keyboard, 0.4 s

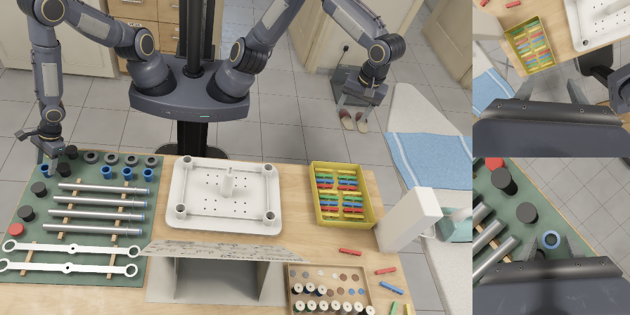R -528 1005 674, -25 90 -34, -80 0 60, 56. L 436 680 727, 0 100 0, -90 0 44, 66. Base. Camera 1061, 10 79 61, 99 -13 0

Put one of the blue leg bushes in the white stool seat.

R> x35
